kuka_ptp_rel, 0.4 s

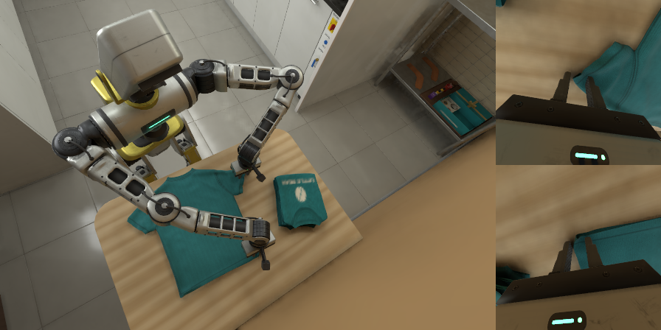R joints 81 -11 -96 30 -102 73 -119, 605 19 817, 22 -5 -97, -29 -96 -2, 26. L joints 99 50 -120 125 -99 68 59, 339 188 817, 0 0 -100, -28 -96 0, 29. Torso joints 364. Base. Camera 555 -146 1768, -22 36 -91, 67 73 12

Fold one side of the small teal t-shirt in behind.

R: PTP_REL {A1 -0.56, A2 -0.83, A3 -0.02, A4 -2.03, A5 0.07, A6 -0.54, A7 -1.11}
L: PTP_REL {A1 -0.90, A2 -0.34, A3 -0.28, A4 -0.60, A5 -0.78, A6 -0.59, A7 0.06}
